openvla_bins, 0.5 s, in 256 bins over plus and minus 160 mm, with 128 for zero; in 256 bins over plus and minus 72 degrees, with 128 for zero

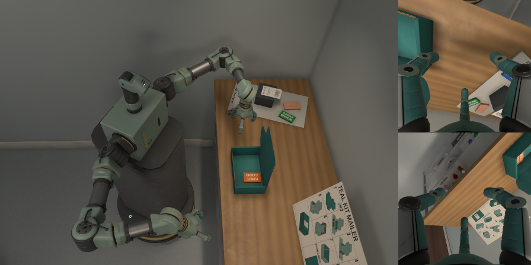R 1 398 1298, 44 38 81, 84 -50 -23, 81, tips 0 -49 146, 42 24 147, -42 24 147. L 232 -53 1701, 1 58 82, -73 -55 40, 106, tips 0 61 146, 53 -31 146, -53 -30 146. Base. Camera 2356, 0 -57 -82

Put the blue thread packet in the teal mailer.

128 128 128 128 128 128 147 128 128 128 128 128 128 128 128 128 150 40 190 128 164 180 191 128 128 128 128 128 128 128 128 128 128 128 128
